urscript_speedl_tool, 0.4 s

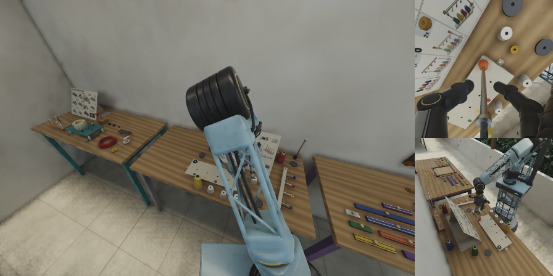R 211 689 591, -7 100 -2, 16 -1 -99, 37, tips 0 -31 176, 30 124 157, 0 29 178, -30 125 157. Base. Camera 827, 0 64 77, 100 0 0

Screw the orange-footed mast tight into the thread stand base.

speedl(in_tool([0.011, 0.000, 0.007, -0.22, -0.98, 0.06]), a=5)
rq_move(193)
set_thumb([0.000, 0.000, 0.000])
set_index([0.000, 0.000, 0.000])
set_middle([0.000, 0.000, 0.000])
set_ring([0.000, 0.000, 0.000])
set_base([0.000, 0.000, 0.000])
